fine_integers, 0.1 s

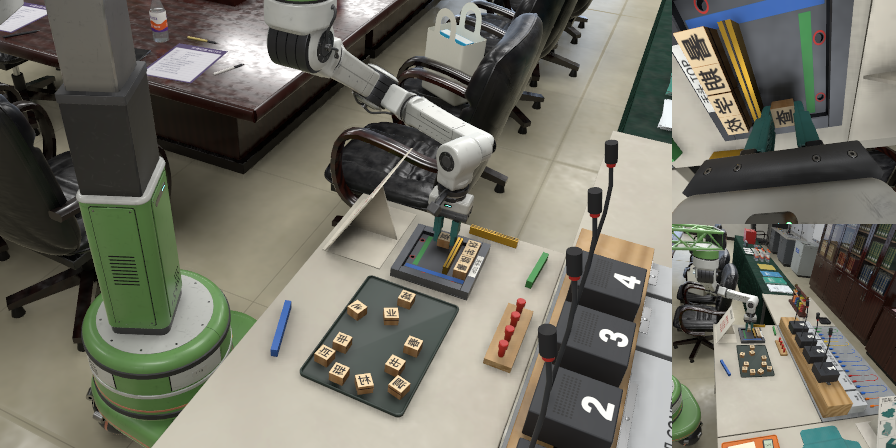R 677 -26 37, 0 0 -100, -92 39 0, 29. Base. Camera 429 -1313 1042, -1 80 -61, 100 3 3
67744,-2620,3667,17307,-26191,67,2889,0,0,0

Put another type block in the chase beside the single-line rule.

67766,-2624,3537,17294,-26178,28,4389,-1,-2,-2
